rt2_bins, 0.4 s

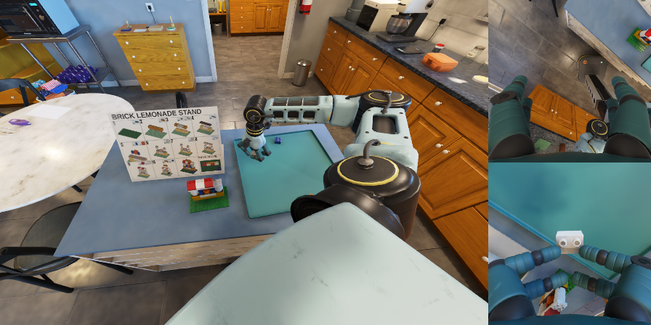R 408 -363 128, 0 0 -100, -99 -11 0, 20, tips 19 -17 109, 19 18 110, -19 10 105, -19 -10 105. L 354 353 565, 0 0 -100, 0 -100 0, 112, tips 19 66 131, 19 -66 131, -19 -66 131, -19 66 131. Base. Head -41 52. Camera 109 -50 645, 46 -40 -79, -66 -75 0

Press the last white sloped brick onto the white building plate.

0 127 209 139 127 128 221 244 128 128 128 128 128 128 128 128 128 128 128 128 128 128 128 128 128 128 0 128 128 128 128 128 128 128 128 128 128 128 128 128 128 128 128 128
